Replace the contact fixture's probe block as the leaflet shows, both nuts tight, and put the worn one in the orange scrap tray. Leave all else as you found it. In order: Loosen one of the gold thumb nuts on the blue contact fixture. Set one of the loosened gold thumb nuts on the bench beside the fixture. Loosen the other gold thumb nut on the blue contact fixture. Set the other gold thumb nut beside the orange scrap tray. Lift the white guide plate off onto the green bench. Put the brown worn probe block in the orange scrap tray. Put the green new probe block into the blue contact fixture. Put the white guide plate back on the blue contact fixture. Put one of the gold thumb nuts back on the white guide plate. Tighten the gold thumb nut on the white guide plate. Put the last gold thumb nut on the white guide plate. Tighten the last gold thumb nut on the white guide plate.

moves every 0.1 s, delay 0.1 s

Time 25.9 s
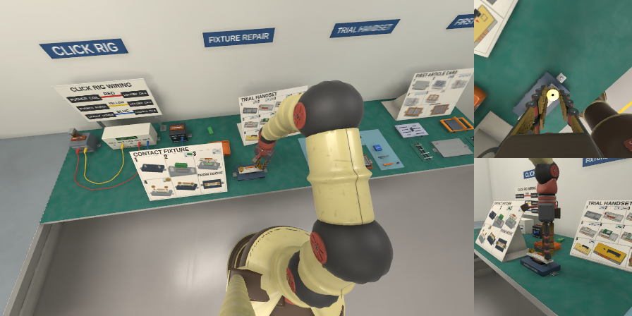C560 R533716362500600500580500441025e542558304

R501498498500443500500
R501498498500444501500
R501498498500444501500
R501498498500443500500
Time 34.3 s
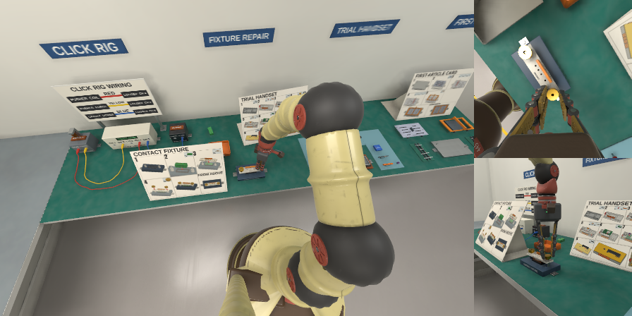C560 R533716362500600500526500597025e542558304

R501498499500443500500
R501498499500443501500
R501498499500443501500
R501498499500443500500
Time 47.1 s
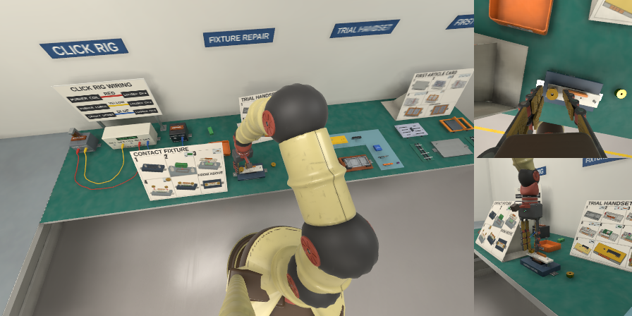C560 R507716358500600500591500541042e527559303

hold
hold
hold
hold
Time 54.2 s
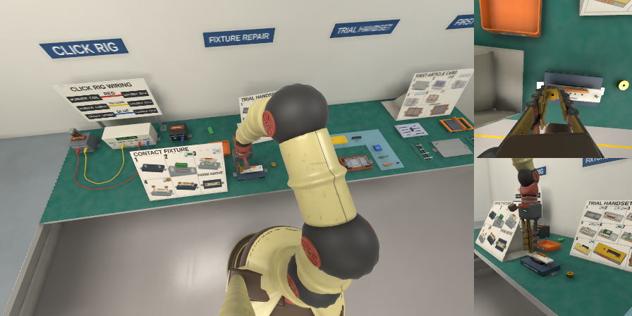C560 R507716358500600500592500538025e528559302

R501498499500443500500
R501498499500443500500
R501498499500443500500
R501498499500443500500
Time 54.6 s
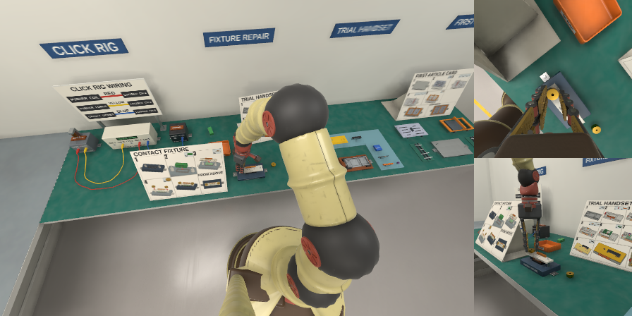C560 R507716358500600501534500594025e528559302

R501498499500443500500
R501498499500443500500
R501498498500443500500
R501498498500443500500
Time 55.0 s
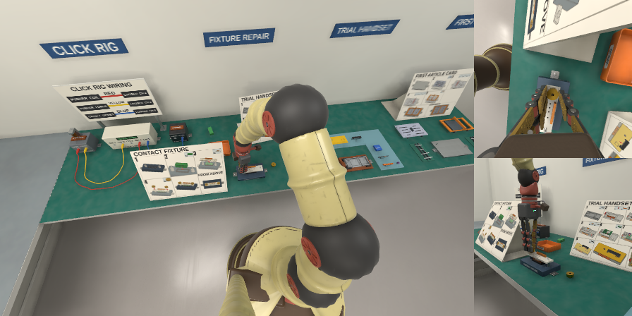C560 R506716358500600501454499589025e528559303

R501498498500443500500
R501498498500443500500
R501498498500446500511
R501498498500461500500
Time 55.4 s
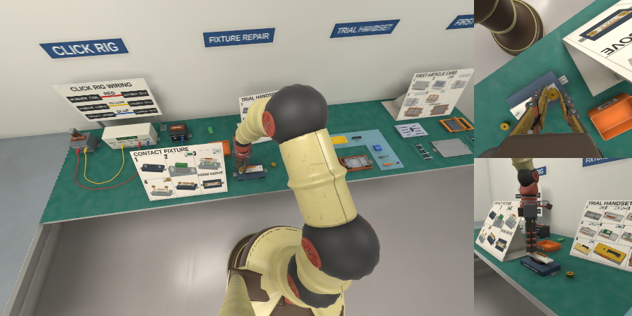C560 R506716358500600501407500536025e528559302

R501498498500477500500
R501498499500490500500
hold
hold
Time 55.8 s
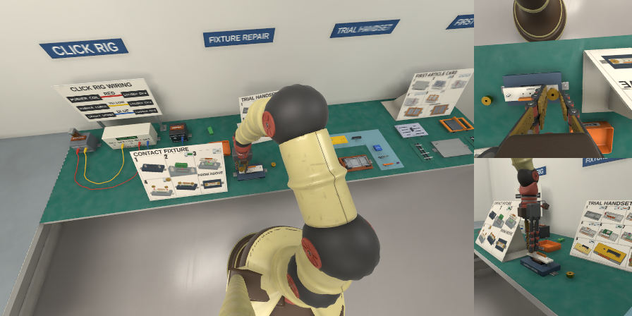C560 R506716358500600500401500487028e527559302

hold
hold
hold
R501498499500521500500
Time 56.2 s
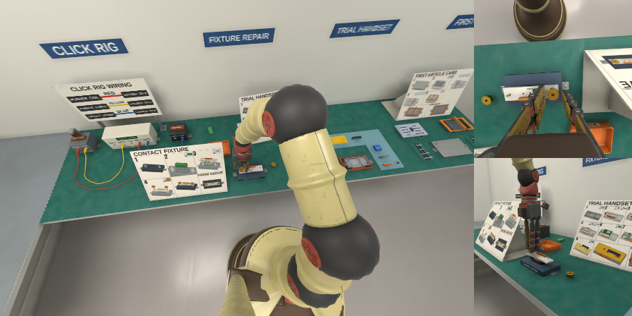C560 R506716358500600500401500487036e527559302

R501498499500542500500
R501498499500552500500
R501499499500553500500
R501499499500553500500
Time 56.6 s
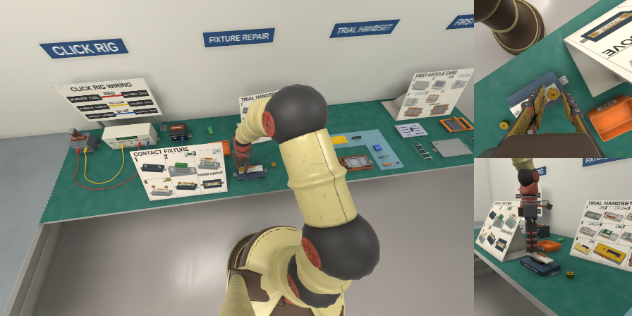C560 R506716358500600500410500543036e527559302

R501498499500553500500
R501498499500553500500
R501498499500552500500
R501499499500552499500
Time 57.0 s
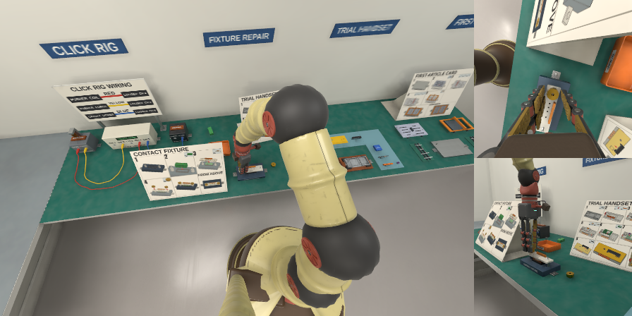C560 R506716358500600500456500590036e527559302

R501498499500553499500
R501498499500553500500
R501498499500553500500
R502499498500552500500
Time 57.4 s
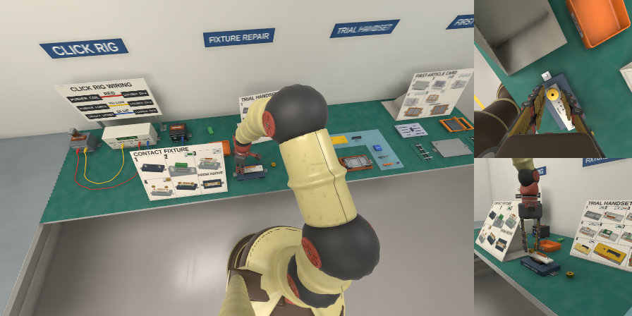C560 R506716358500600500531500595036e527559302

R501498498500552500500
R501498498500553500500
R501498499500553500500
R501499499500553500500
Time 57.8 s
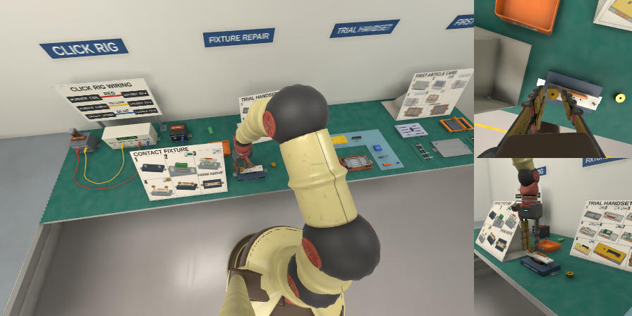C560 R507716358500600500588500547036e528559302

R501498499500552500500
R501498498500552499500
R500498498500553499482
R500499498500553500500
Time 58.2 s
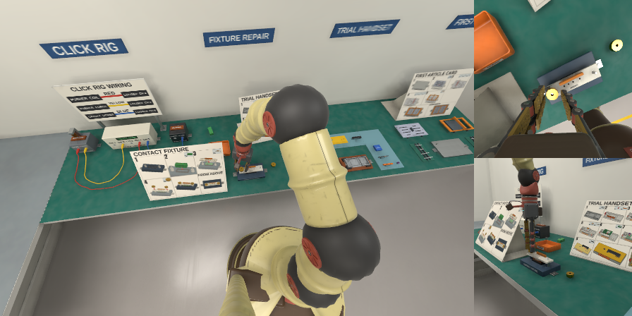C560 R507716358500600500593500464036e528559302

R500498499500549500500
R501498499500531500500
R501498499500512500500
hold
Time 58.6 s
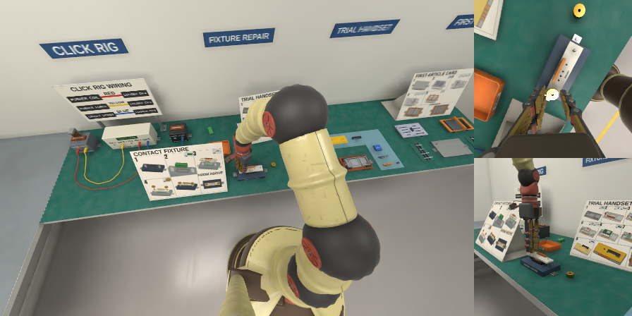C560 R506716358500600500559500420030e527559302

hold
hold
hold
R501498498500477500500
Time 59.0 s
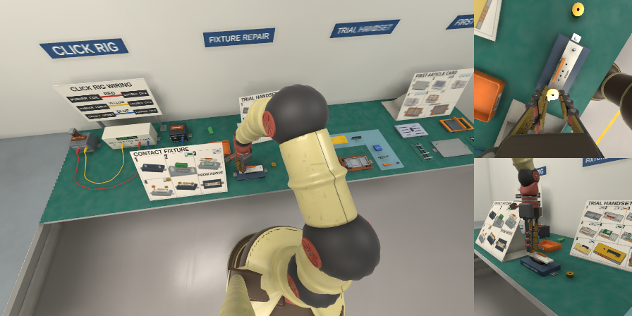C560 R506716358500600500559500419025e528559302

R502498498500454500500
R502498499500443501500
R502498499500443501500
R502498499500443501500
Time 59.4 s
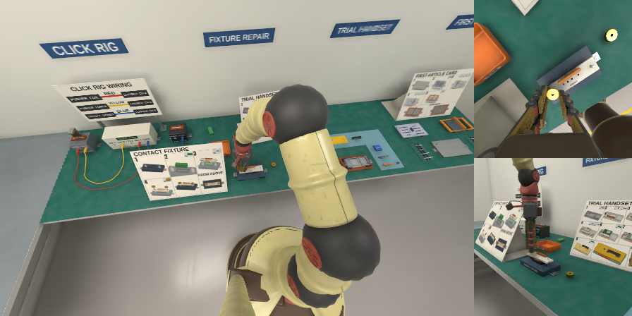C560 R507716358500600500595500469025e528559302

R501498499500443500500
R501498499500443500500
R501498499500442501500
R501498499500443501500
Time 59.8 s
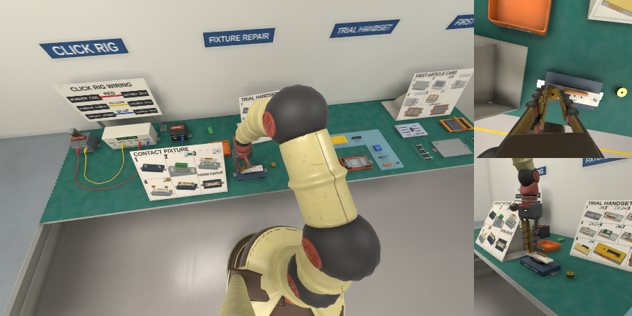C560 R507716358500600500587500549025e528559302

R501498499500443501500
R501498499500443500500
R500498499500443500504
R500498499500443500500
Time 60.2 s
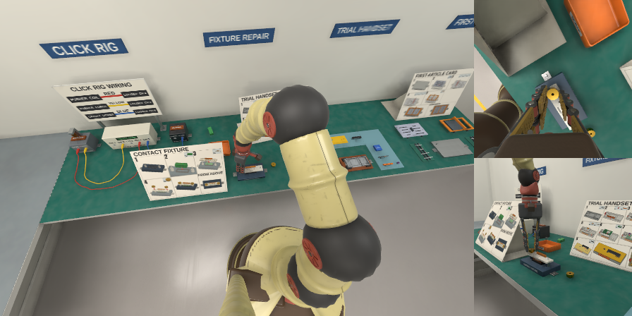C560 R507716358500600500533500594025e528559302

R500498499500443500500
R500498499500444501500
R500498499500444501500
R500498499500443501500
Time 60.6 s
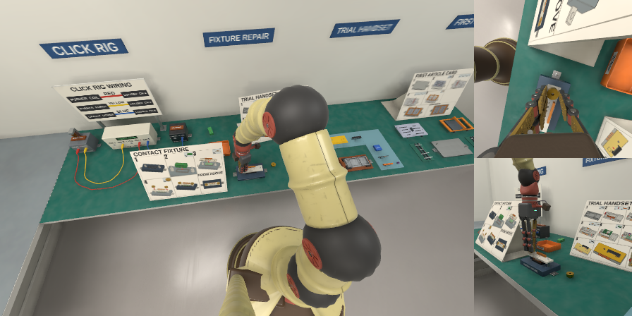C560 R506716358500600500445500583025e527559302

R500498498500443500500
R500498498500443501500
R500498498500446501511
R500498498500461501500
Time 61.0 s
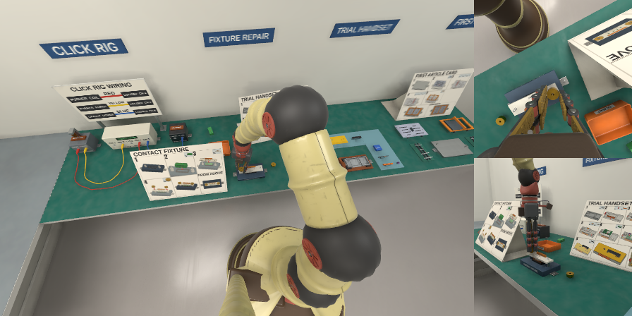C560 R506716358500600500401500516025e527559302

R500498498500477501500
R501498498500490501500
Re496499510
hold
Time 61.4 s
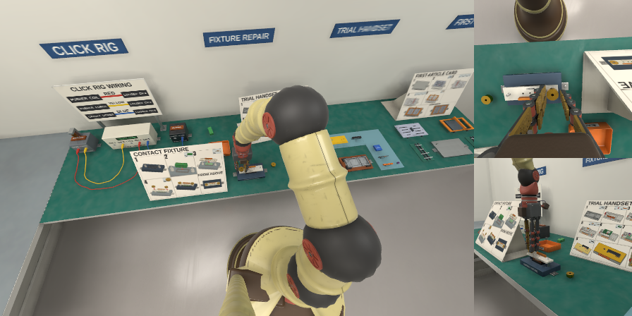C560 R506716358500600500401500486032e527559302

hold
hold
hold
R501499499500521500500
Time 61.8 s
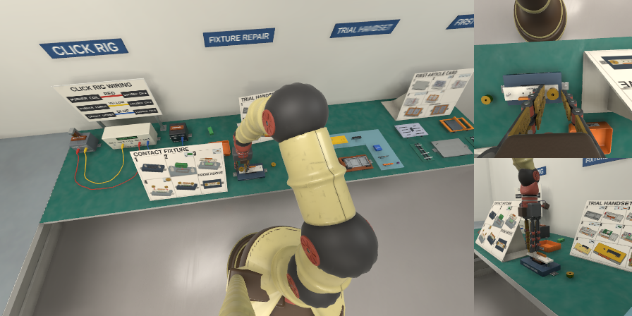C560 R506716358500600500401500486036e527558303

R501499499500543499500
R501499499500553499500
R500498500501553500500
R501498499501553500500
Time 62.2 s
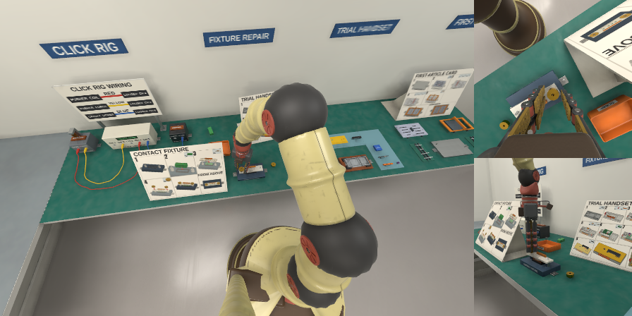C560 R506716358500600500410500543036e527559303

R501498499500553500500
R501498499500553500500
R501498500500553500500
R501499499500553499500
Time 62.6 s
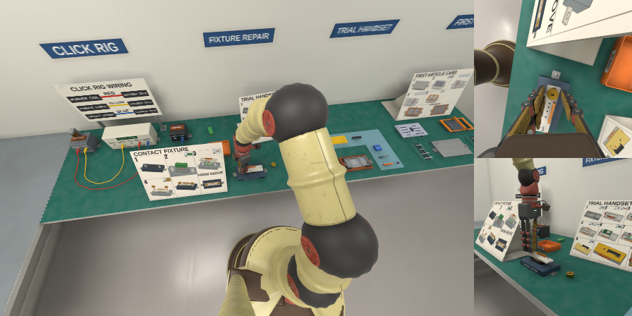C560 R506716358500600500465500594036e527558303

R501499498500553499500
R501498498500553500500
R501498499500553500500
R502498499500553500500
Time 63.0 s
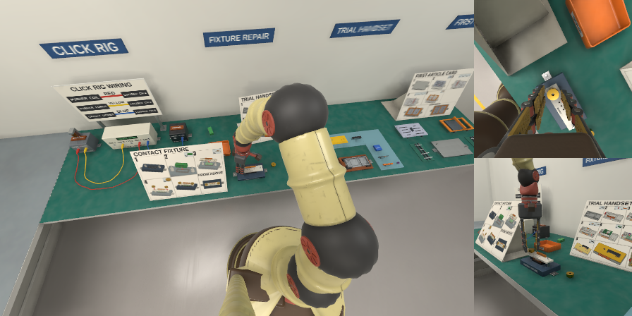C560 R507716358500600500540500591036e527558303

R501498499500553500500
R501498498500553500500
R501498498500553500500
R501498499500553500500
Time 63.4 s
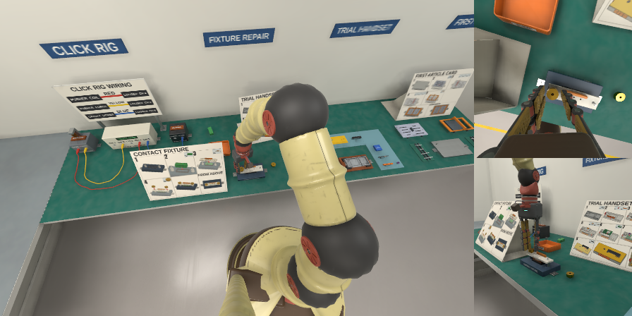C560 R507716358500600500593500537036e527558303

R500498499500553500500
R500498499500553500500
R501499498500553499482
R501498498500553499500
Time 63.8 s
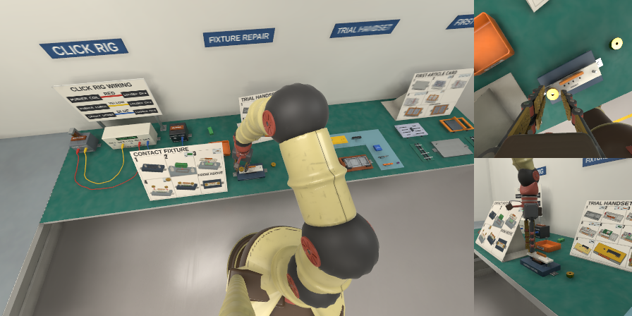C560 R506716358500600500596500471036e527558303

R500498499500549500500
R500498499500532500500
hold
hold
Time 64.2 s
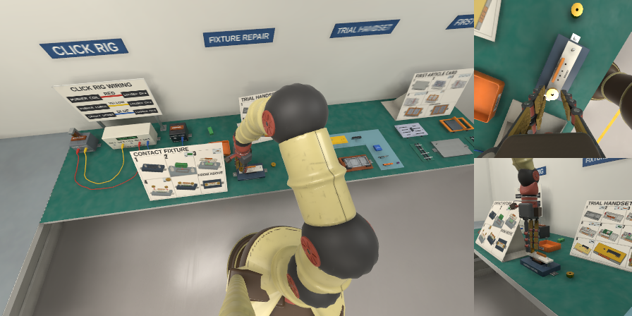C560 R506716358500600500559500419035e527559303

hold
hold
hold
R501498498500477501500
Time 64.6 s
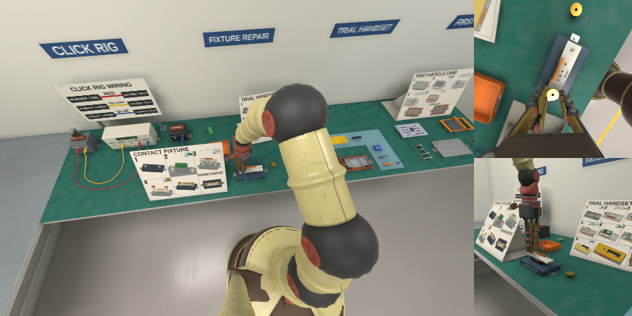C560 R506716358500600500557500418026e527559302

R501498498500454501500
R501498498500443500500
R501498498500442500500
R501498498500442501500
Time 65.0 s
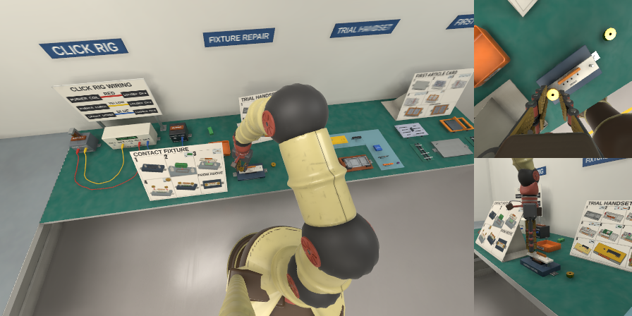C560 R506716358500600500594500467025e527559302

R501498499500442501500
R501498499500442501500
R501498499500442500500
R501498499500442500500
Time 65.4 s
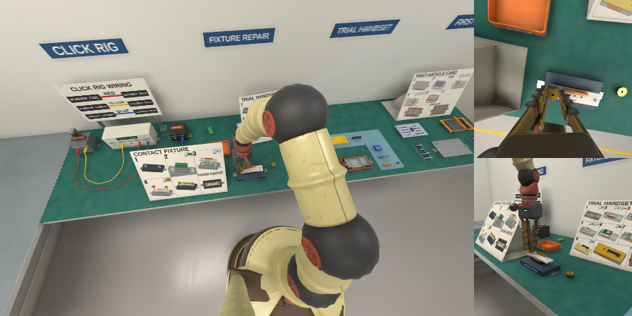C560 R506716358500600500588500547025e528559302

R501498499500442501500
R501498499500443501500
R501498499500443500500
R501498499500443500500
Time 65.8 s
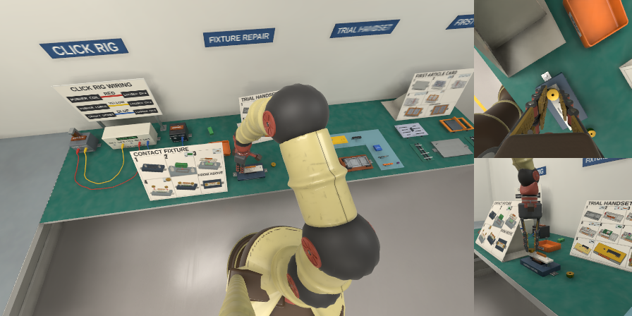C560 R506716358500600500524500597025e528559302

R501498499500443500500
R501498499500443500500
R501498499500442500500
R501498499500442500500
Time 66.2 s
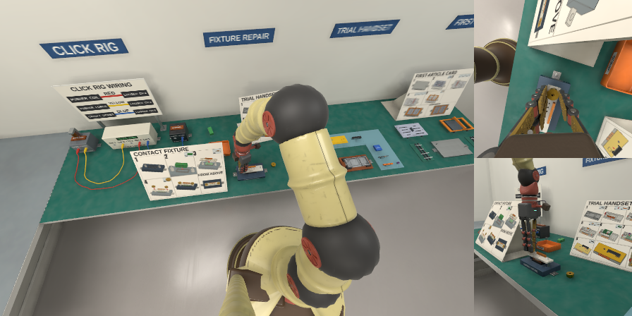C560 R506716358500600500445500583025e528559303

R501498499500443500500
R500498499500443500500
R500498499500446500511
R500498499500460501500
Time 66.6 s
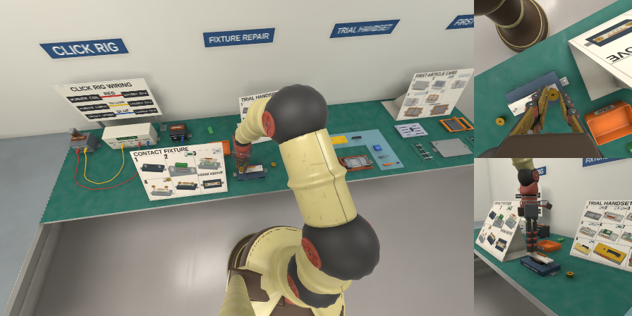C560 R506716358500600500401500516025e527559302

R500498499500477501500
R500498499500490500500
hold
hold
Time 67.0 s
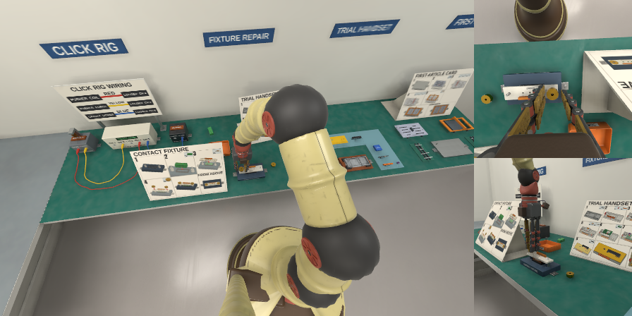C560 R506715358500600500401500485036e527559302

hold
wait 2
R501499499500522500500
R501499499500544500500
R502499499500553500500
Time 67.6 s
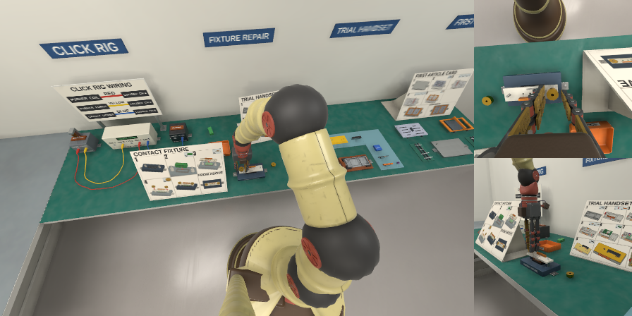C560 R506716358500600500400500496036e527559302

R502498500501553500500
R501498500501554500500
R501498499500554500500
R501499499500554500500
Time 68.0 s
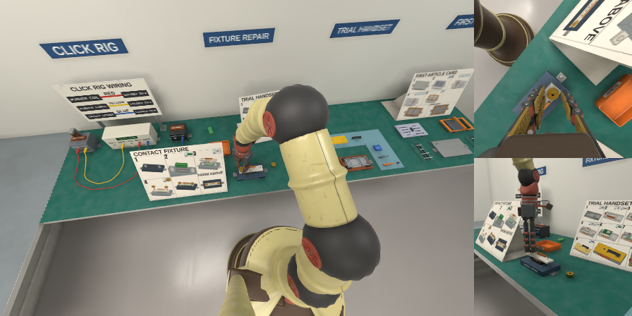C560 R506716358500600500420500560036e528559302

R501499499500553499500
R501498499500553499500
R501498499500554500500
R501498499500554500500
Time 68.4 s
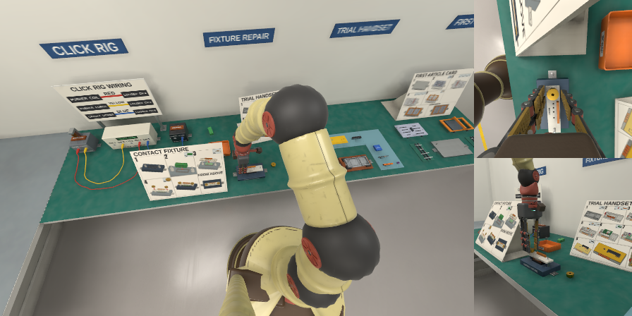C560 R506716358500600500494500600036e527559302

R501498498500554500500
R501498499500554500500
R501499498500553500500
R501499498500553500500
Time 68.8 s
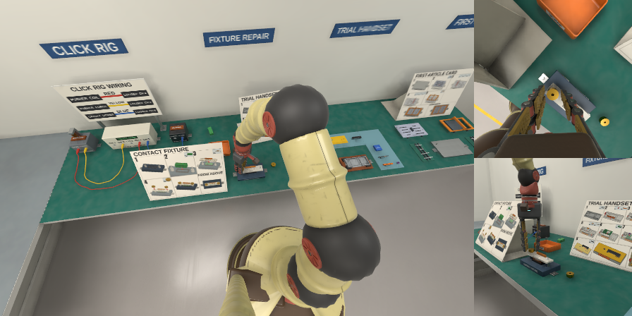C560 R506716358500600500567500574036e528559302

R501498498500554500500
R501498499500554500500
R501498499500554500500
R501498499500553500500
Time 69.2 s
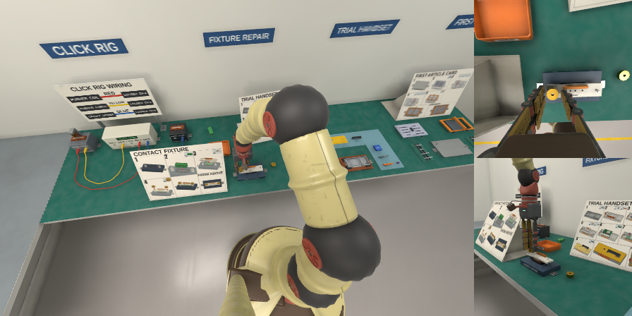C560 R507716358500600500600500506036e528559302

R500498499500553500482
R500498498500554500500
R500498498500550500500
R501498499500532500500
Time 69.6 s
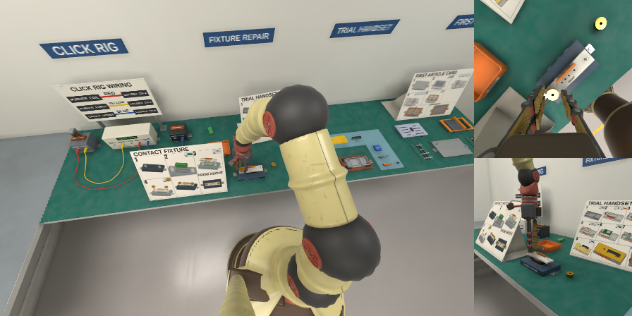C560 R506716358500600500575500434036e528559302

hold
R501499499500502500500
hold
hold
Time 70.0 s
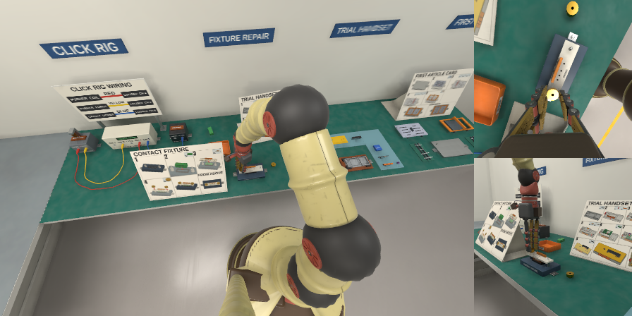C560 R506716358500600500553500415026e528559302

hold
R501499498500479500500
R501498499500458500500
R501498499500448500500
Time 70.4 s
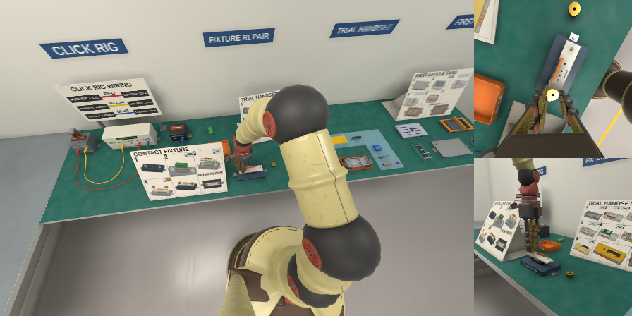C560 R506716358500600500556500417025e528559302

R501498499500448500500
R501498499500448501500
R501498499500447501500
R501499499500447500500
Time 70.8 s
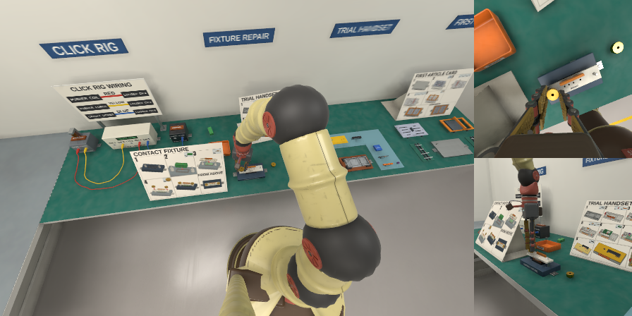C560 R507716358500600500599500485025e528559302

R501499499500448500500
R501499499500448501500
R501499499500448501500
R501498499500447500500
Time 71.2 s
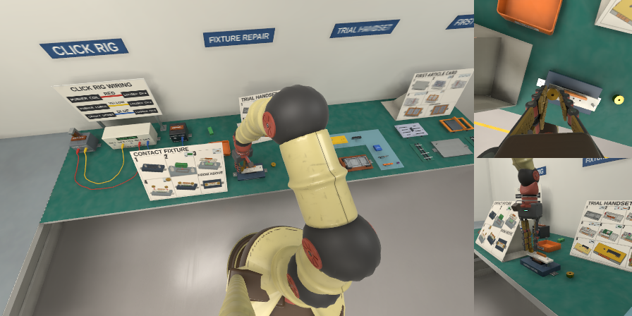C560 R507716358500600500587500550025e528559302

R501498499500447500500
R501498499500448500500
R501499499500448500500
R501499499500447500500
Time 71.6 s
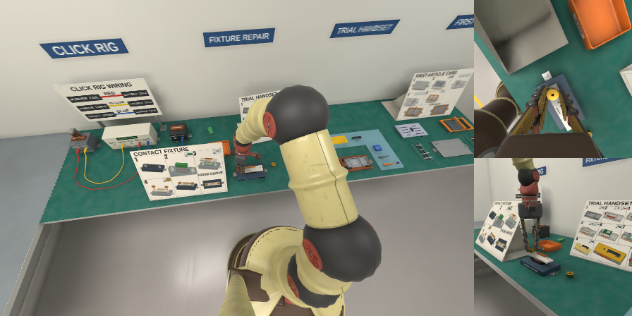C560 R507716358500600500519500598025e528559302

R501498499500447500500
R501499499500448500500
R501499499500448500500
R501499499500447500500
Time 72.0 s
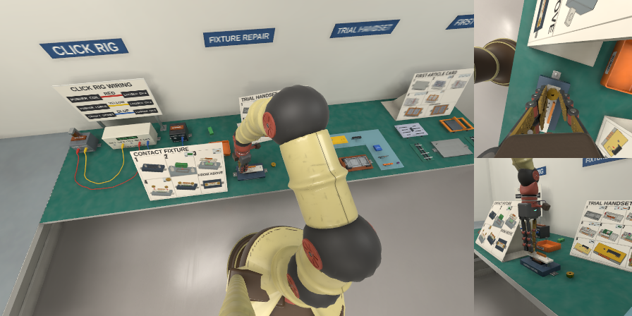C560 R506715358500600500446500584025e528559302

R501499499500447500500
R501498499500448500500
R501498499500450500511
R501498499500463500500
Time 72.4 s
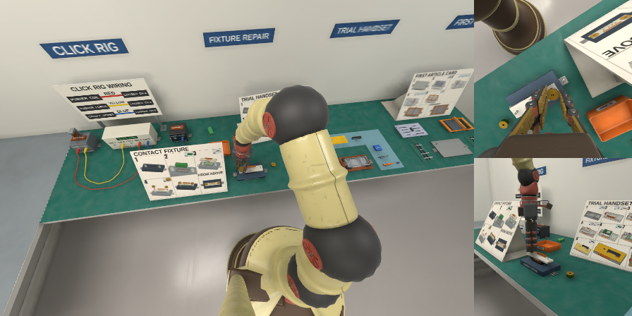C560 R506715358500600500403500524025e528559302

R501499499500478500500
R501499499500490500500
hold
hold
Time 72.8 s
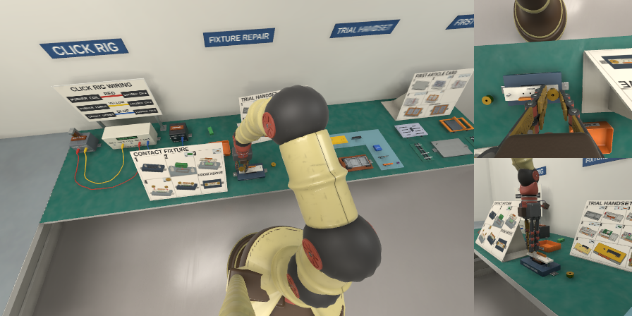C560 R506716358500600500401500486030e528559302

hold
hold
Re498497508
hold
hold
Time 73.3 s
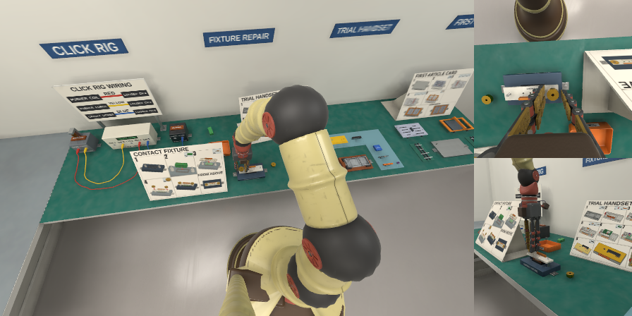C560 R506716358500600500401500486036e527559303

R501498499
hold
hold
R501499499500522500500
R501499499500543500500
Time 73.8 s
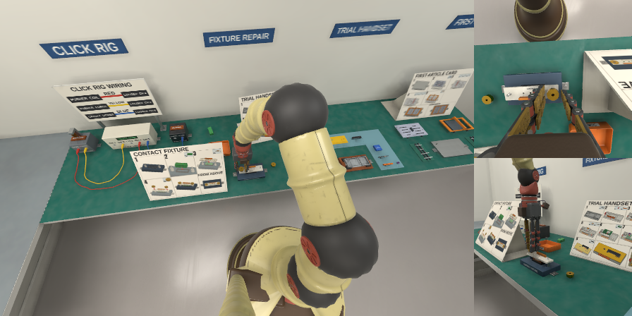C560 R506715358500600500401500488036e527558303

R501499499500552500500
R501498500500552500500
R501498500500553500500
R501498499500553500500
